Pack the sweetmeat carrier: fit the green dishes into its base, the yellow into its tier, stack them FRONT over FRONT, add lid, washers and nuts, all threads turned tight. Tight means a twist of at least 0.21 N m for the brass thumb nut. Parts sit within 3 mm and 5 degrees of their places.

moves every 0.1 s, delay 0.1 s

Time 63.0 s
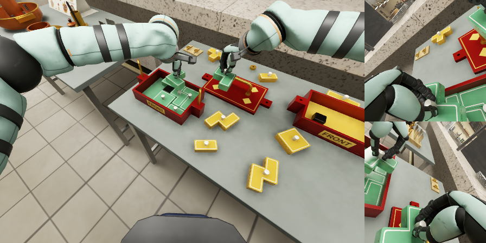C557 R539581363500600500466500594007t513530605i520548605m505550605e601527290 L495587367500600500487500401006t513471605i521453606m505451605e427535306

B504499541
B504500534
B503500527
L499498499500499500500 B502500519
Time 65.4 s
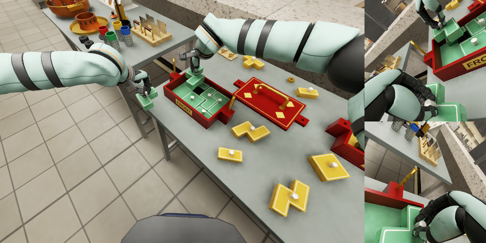C557 R512590375501600498485502599007t513530605i520548605m505550605e570533303 L467593347501600501472501404006t513471605i521452606m505451605e395536290

R492501502
hold
hold
Rt500508497
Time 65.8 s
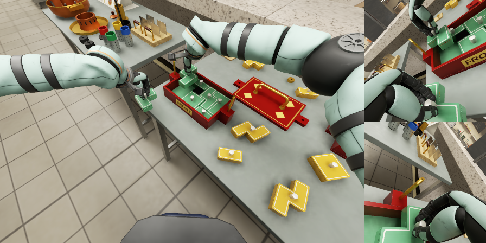C557 R507591377501600499489502599007t513530605i520548605m505550605e563534303 L467593347500600500472500404006t513471605i521452606m505451605e395536290

hold
hold
R501497498
R502497498
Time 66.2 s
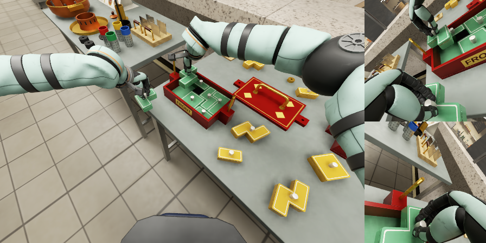C557 R507591377501600499489501599006t513530605i520548605m505550605e563534303 L467593347500600500472500404006t513471605i521452606m505451605e395536290

hold
hold
hold
R501498497501500501500
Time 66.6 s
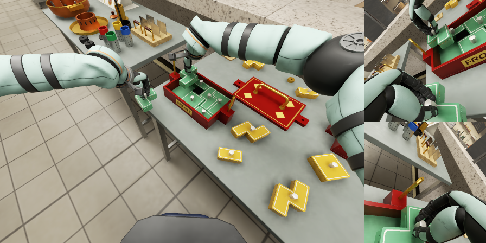C557 R507591377501600499489501599006t513530605i520548605m505550605e564534303 L467593347500600500472500404006t513471605i521452606m505451605e395536290

R501499495502500501500
R501500496
R501501498
R501503498
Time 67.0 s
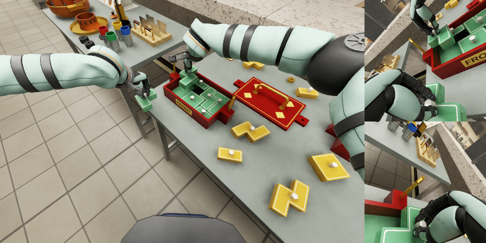C557 R507592376500600501489499599006t513530605i520548605m505550605e565534303 L467593347500600500472500404006t513471605i521452606m505451605e395536290

R501505499
R501507500
R501509500501501500500
R501510500
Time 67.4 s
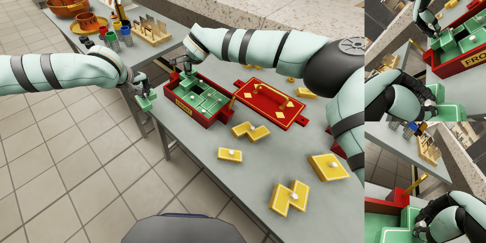C557 R507596377500600500489500599006t513530605i520548605m505550605e565537304 L467593347500600500472500404006t513471605i521452606m505451605e395536290

R500511499
R501512498
R501512499500499500500
R501509499
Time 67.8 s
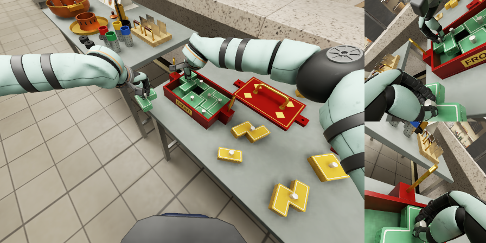C557 R507601377500600501490499599006t513530605i520548605m505550605e564539304 L467593347500600500472500404006t513471605i521452606m505451605e395536290

R502506498
R502503498
hold
hold
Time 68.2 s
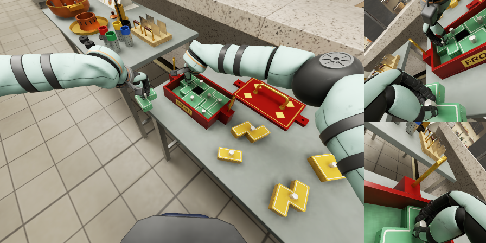C557 R507605377500600501489499599006t513530605i520548605m505550605e564542304 L467593347500600500472500404006t513471605i521452606m505451605e395536290

Rt500506498i499497499m500497499
Rt500502500i500499500m500499500
Rt500499500i500501500m500501500
Rt500499500i500501500m500501500
Rt500498500i500502500m500502500
Rt500498500i500503500m500503500
Rt500496500i500505500m500505500
Ri500503500m500503500
Ri500502500m500501500 Lt502492497
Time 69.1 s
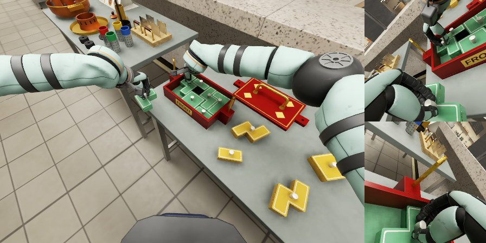C557 R507605377500600501489499599014t513527605i520552605m505554605e564542304 L467593347500600500472500404006t513471605i521452606m505451605e395536290

hold
hold
hold
R500497499
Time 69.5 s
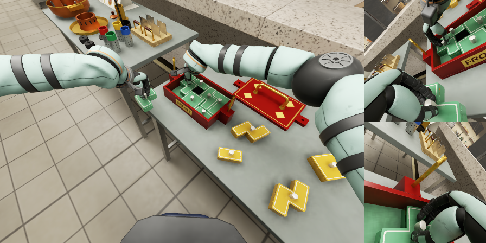C557 R507605377500600501489499599018t513524605i520554605m505555605e564542304 L467593347500600500472500404006t513471604i521452606m505451605e395536290

R500489499
R504480498500501500500 L501497499
R519480495500507500500 L506494502
R536483493500514500500t500498500i500502500m500501500 L512491507500498501500
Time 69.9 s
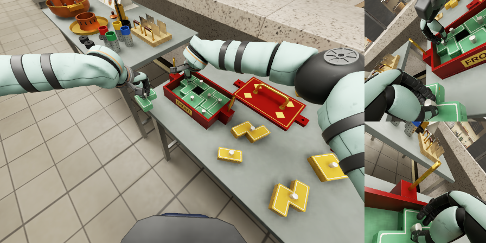C557 R509599377500600501491499600018t513524605i520554605m505555605e567537303 L467593347500600500472500404006t514471604i521452606m505451605e396536291

R551488492500520501500m500502500 L521487513500496501500
R560492490499524501500 L529484519501495501500
R561494484499527500500e533490490 L537487524501494501500
R559495478499529499500 L540492527501493501500
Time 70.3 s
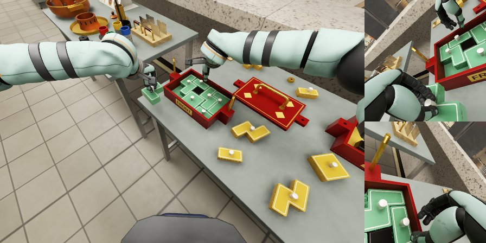C557 R528595374499600501518499598021t512523605i520556605m505557605e578532301 L475589353499600500477500403006t514471604i521452606m505451605e404535296

R555496469499531500500 L537500524501493500500
R550497461499532500500 L532507520501494500500
R542499453499532499500 L523509515501495500500t500492498i498505498m500503499e533507510
R533503447499532499500 L514507509501497500500
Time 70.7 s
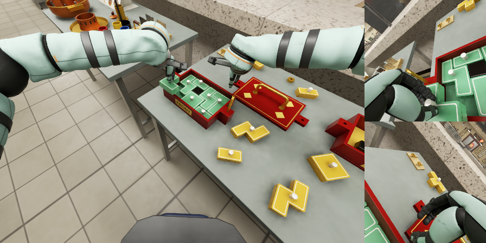C557 R552594361499600501560500580022t512523605i520556605m505557605e592526295 L491589364498600500486499401006t514471604i521452606m505451605e422536305

R521506442498530499500 L506503504
R510509439498527499500
R501509444499522499500 L499498499501500500500
R497510451499518499500
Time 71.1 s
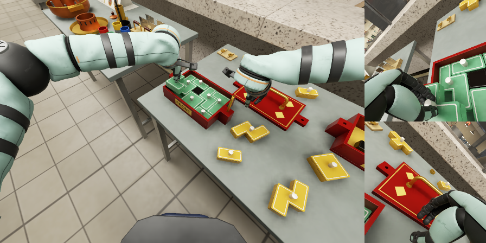C557 R562597337499600501589500546022t512523605i520556605m505557605e599522290 L495592367498600500489500401006t513471604i520452606m505451605e428537307

R496508463498513500500
R497505475498508500500
R498502486499504500500
hold
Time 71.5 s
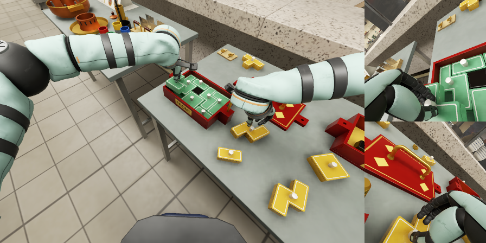C557 R561601321500600501596500528022t512523605i520556605m505557605e599523290 L495592368498600501489500401006t513471604i520452606m505451605e428537307

hold
hold
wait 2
R498498499
hold
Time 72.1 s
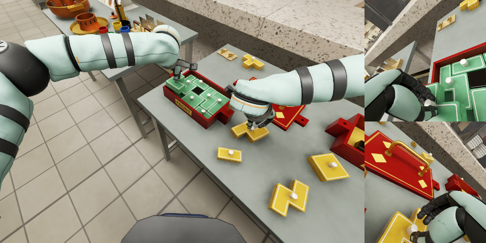C557 R561602320500600500596500527022t512523605i520556605m505557605e599523290 L495592368498600501489500401006t513471604i520452606m505451605e428537307

R499499499
hold
hold
R501503500 L500499498502502500500
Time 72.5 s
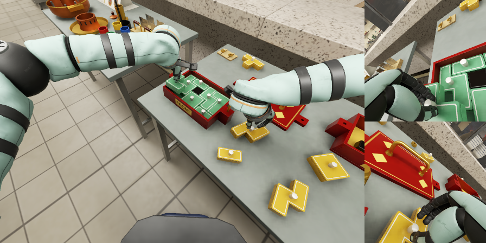C557 R560602320500600500596500527022t512523605i520556605m505557605e599523290 L495592368498600501489500401006t513471604i520452606m505451605e428537307

R501508500500501499500 L501499498503504499500
R500509499 L501500499
R500508499t500504500i500497500m500497500 L500501499
R500505499t500507500i500495500m500495500 L500503498
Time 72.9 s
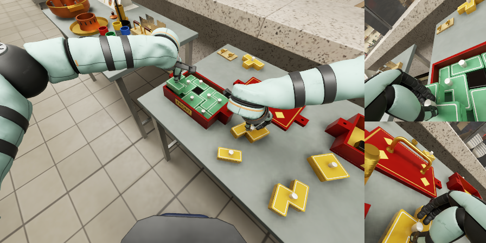C557 R561605320500600500597500526021t512523605i520556605m505557605e598526291 L495592368499600503486503401006t513471604i520452606m505451605e427538306

Ri500494500m500495500 L500505498
Rt500506500i499494500m500495500 L498507499
Rt500501500i499494500m500495500 L497508499
R500498499i500494500m500495500 L497510498
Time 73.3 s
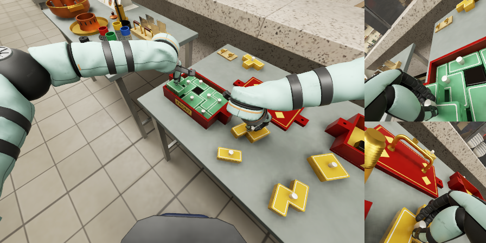C557 R561607320500600500597500526009t512529605i520550606m505551606e598527292 L495596368499600503486503401006t513471604i520452606m505451605e427540307

Rt501505498i500498499m500499499 L499512498
Rt501511496i499498498m500499498 L500512499
Rt501511497 L500512499t500492498i500504499
Ri499497499m500497499 L499510499
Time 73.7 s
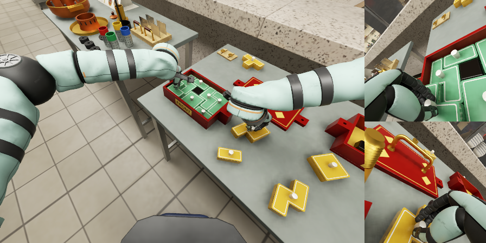C557 R561607320500600500597500526007t513530604i520549605m505551605e598527292 L495602367499600503486503401006t513471604i520452606m505451605e427543307

Rt501507498i499496499m500496499 L499507499
hold
L500499498
hold
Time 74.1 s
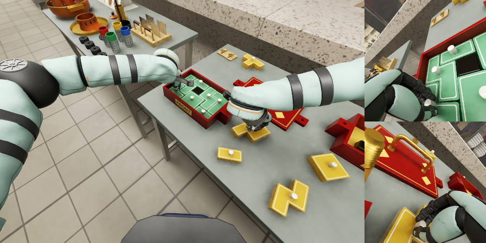C557 R561607320500600500597500526007t513531604i520549606m505551605e598527292 L494605368499600503486503401006t513470605i521452606m505451606e427546307

hold
R502490499 Lt500495499
R507482499500502500500e509494493 Lt500498500i500501500m500501500
R519479498500507500500 Lt500501500i500499500m500499500
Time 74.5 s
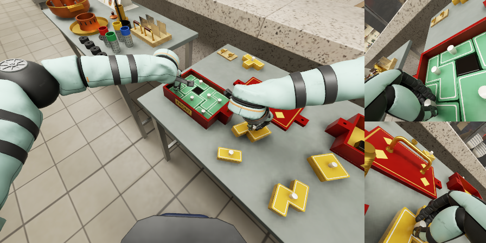C557 R562603320500600500597500525007t513530604i520549606m505550606e600525290 L495605367499600503486503401007t512471605i521452606m505451606e427546307

R532478497500512500500 L500497499i500499500m500498500
R543475496500516500500 L500490499t500502500i500498500m500498500
R550473496500518500500 L497481498t500502500i500497500m500497500
R553474496500519499500 L483478493500495500500t500505500i500493500m500495500
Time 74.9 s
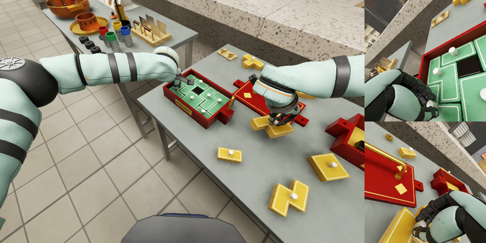C557 R580593319499600500600501502007t513530604i520549606m505550606e611519278 L494601367499600503486503401011t512473605i521450606m505448606e426543306

R554478495500520499500 L467480487500489500500t500501499i499498499m500500499
R554483495500520499500 L453484483500485500500t500504499i499495499m500497499e467483489
R556487496500520499500 L445488481500483500500e463483485
R558492496500521499500 L442489480499482499500i500497500m500497500e462486481
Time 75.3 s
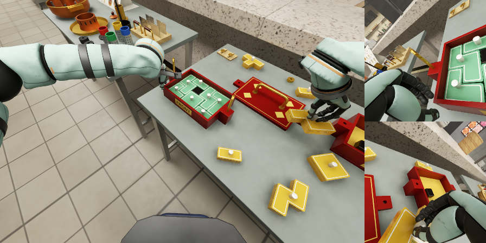C557 R602586317499600500597501476007t513530604i520549606m505550606e619517268 L479595362499600504503504400018t512476604i520445605m505445605e416538303

R558496496500522499500t500507498m500496498 L441489480499481499500e463487478
R558500495500521499500 L441489479499481500500e466487476
R558502495500521498500 L441489479499481500500
R558504495500521498500 L441489479499481500500
